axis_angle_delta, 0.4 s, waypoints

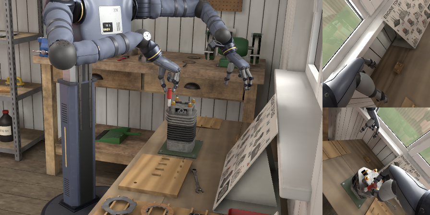R 457 -7 227, 3 2 -100, 70 72 4, 5, tips 15 32 124, 16 60 125, 7 45 62, -10 43 56, -22 42 51. L 555 331 208, -1 0 -100, -100 4 1, 94, tips 15 8 124, 24 -101 125, 6 -101 125, -10 -41 66, -21 -39 60. Base. Camera 1395 -1182 608, -61 74 -29, 76 65 4

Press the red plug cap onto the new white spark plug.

right position: 0.0 0.1 -1.5; gripper: 0.0; thumb: 0.1 1.0 -0.3; index: 0.1 -1.0 -0.3; middle: 0.0 0.0 0.1; ring: 0.0 0.0 0.0; little: 0.1 -0.1 0.0
left position: 0.0 0.1 0.0; rotation: -0.98 0.19 0.01 0.1; thumb: 0.0 0.0 0.0; index: 0.0 0.0 0.0; middle: 0.0 0.1 0.0; little: 0.0 0.0 0.0
base: 0.0 0.0 0.0
